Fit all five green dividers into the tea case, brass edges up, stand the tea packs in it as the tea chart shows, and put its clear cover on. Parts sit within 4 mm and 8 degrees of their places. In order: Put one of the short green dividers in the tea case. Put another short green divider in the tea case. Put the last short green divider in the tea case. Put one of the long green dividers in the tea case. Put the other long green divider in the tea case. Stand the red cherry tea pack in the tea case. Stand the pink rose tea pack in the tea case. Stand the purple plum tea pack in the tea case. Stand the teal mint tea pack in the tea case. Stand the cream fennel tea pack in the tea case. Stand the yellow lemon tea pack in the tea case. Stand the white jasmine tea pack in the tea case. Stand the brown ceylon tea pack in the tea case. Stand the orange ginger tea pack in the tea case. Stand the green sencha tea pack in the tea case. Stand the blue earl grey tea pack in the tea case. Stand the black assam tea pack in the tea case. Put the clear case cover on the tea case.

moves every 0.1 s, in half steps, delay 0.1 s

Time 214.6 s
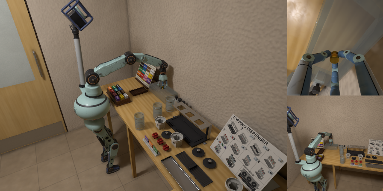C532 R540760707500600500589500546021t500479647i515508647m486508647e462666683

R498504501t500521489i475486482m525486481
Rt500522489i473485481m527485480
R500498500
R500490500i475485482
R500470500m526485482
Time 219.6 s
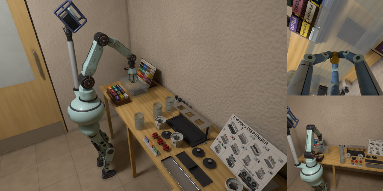C532 R463733700500600500589500545015t500483645i513508645m488507645e408616664

R390476506
R388496506
R389512510
R397532512
R411546510
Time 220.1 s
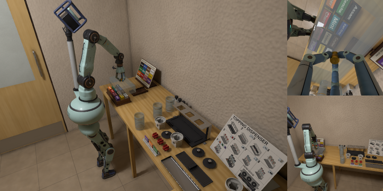C532 R433732703501600500589499546015t500483645i513508645m488507645e391607659

R440554507
R466552503501502502500
R486532502i474487483m525488483
R496508501
hold
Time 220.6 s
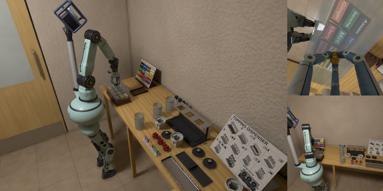C532 R422744705500600500589500545015t500483645i513508645m488507645e391609665

hold
hold
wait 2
R499500498
R499504498498502501500
R502508499
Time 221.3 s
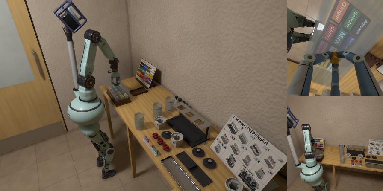C532 R422744705500600500589500545015t500483645i513508645m488507645e392609665

R502508501500502500500
R502508499500502500500
R500508500
R500510500
R500508500
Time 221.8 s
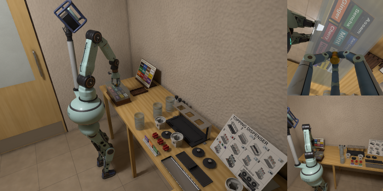C532 R422747705500600499590501543015t500483645i513508645m488507645e394611668

R499508498
R499508498
R500510500
R500508500
R498508501
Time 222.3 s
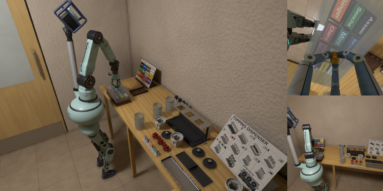C532 R422750704500600499590501543015t500483645i513508645m488507645e395612670

R498508501
R500508500
R500508500
R500508500
R500508500
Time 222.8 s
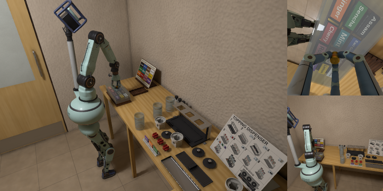C532 R422753705500600499590501543015t500483645i513508645m488507645e397614672

R500510500
R500508500
R500508500t501521487i474488483
R500508500
R500508500
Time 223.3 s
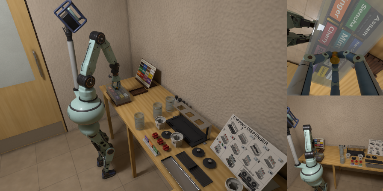C532 R422756705500600499590501543015t500483645i513508645m488507645e399615674

R500508500
R500508500
R500508500
R500498500
hold
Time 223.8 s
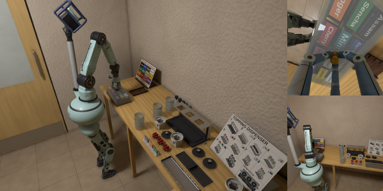C532 R422758705500600500590500543015t500483645i513508645m488507645e400616676

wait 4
R500496500t501520489i476489486m523490486
R500498500t500509496i489495495m511495495
R500498500t500499500i501500500m499500500
R500492500t500497500i502501500m498501500
R499466498t500496500i503502500m497502500
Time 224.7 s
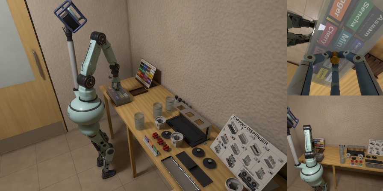C532 R422758705500600500590500543019t500481646i515509646m487508646e400616675

R497436497t500487500i512507500m486508500
R491412490t500474500i524514500m475514500
R487402483t500476500i523513500m475514500
R481398476t500485500m484509500
R475404472i507503500
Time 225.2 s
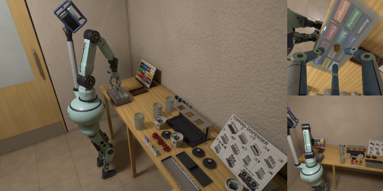C532 R420737702500600500590500543072t500454646i537522646m463522646e385605656

R477418471
R481436476
R490466488
R497490497
hold
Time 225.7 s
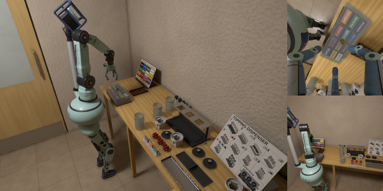C532 R415721697500600500590500543080t500452646i542524647m459524646e374603643

hold
hold
hold
hold
hold
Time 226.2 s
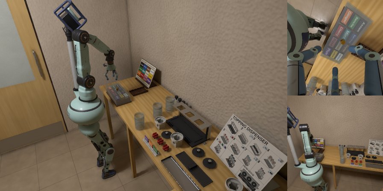C532 R415721697500600500590501543080t500452646i542524647m459524646e374603643

hold
hold
hold
hold
hold
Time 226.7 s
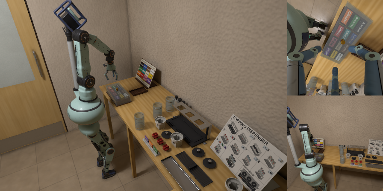C532 R415721697500600499590501543080t500452646i542524647m459524646e374603643

done
